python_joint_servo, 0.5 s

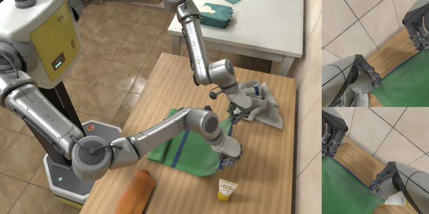R joints 66 36 -70 80 45 -64 64, 792 -121 110, -7 2 -100, 100 1 -7, 0, tips 17 42 135, 26 54 136, 5 54 135, -11 51 131. L joints 89 32 -109 76 64 -39 76, 802 60 110, -7 -2 -100, -99 14 7, 0, tips 17 -41 135, 26 -54 136, 2 -52 134, -11 -49 131. Torso joints 734. Base. Camera 742 -630 990, -22 59 -78, 95 32 -3
right.servo_j([1.149, 0.624, -1.228, 1.396, 0.791, -1.117, 1.124])
right.gripper.move(0.000)
right.move_thumb(0.017, 0.042, 0.135)
right.move_index(0.026, 0.054, 0.136)
right.move_middle(0.005, 0.054, 0.135)
right.move_ring(-0.011, 0.051, 0.131)
left.servo_j([1.550, 0.551, -1.895, 1.318, 1.122, -0.684, 1.331])
left.gripper.move(0.000)
left.move_thumb(0.017, -0.041, 0.135)
left.move_index(0.026, -0.054, 0.136)
left.move_middle(0.002, -0.052, 0.134)
left.move_ring(-0.011, -0.049, 0.131)
torso.move(0.734)
base.move(0.000, 0.000, 0.000)

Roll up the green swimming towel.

right.servo_j([1.198, 0.745, -1.176, 1.641, 0.920, -1.268, 1.184])
right.move_thumb(0.024, 0.087, 0.110)
right.move_index(0.018, 0.029, 0.123)
right.move_middle(0.005, 0.041, 0.128)
right.move_ring(-0.011, 0.052, 0.131)
left.servo_j([1.667, 0.695, -1.869, 1.577, 1.205, -0.765, 1.369])
left.move_thumb(0.023, -0.085, 0.110)
left.move_index(0.018, -0.029, 0.122)
left.move_middle(0.005, -0.042, 0.128)
left.move_ring(-0.011, -0.052, 0.132)
torso.move(0.733)
